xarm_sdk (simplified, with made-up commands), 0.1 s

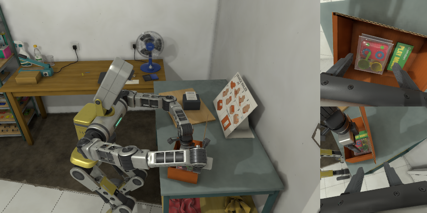R 589 -195 255, -1 55 -84, 100 1 0, 49. L 506 -20 88, 5 0 -100, -3 100 -1, 96. Base. Camera 633 -969 1131, -22 78 -59, 96 28 0
right.set_servo_cartesian([589.5, -195.2, 254.6, -179.8, -33.3, 90.7])
right.set_gripper_position(377)
left.set_servo_cartesian([506.2, -19.9, 88.1, -179.7, 2.7, -178.5])
left.set_gripper_position(743)
base.move(0.0, 0.0, 0.0)

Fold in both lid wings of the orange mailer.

right.set_servo_cartesian([589.5, -195.0, 254.6, -179.8, -33.3, 90.7])
left.set_servo_cartesian([503.2, -1.6, 142.1, -178.6, 2.6, -175.0])
left.set_gripper_position(650)
base.move(-0.1, 0.0, 0.0)
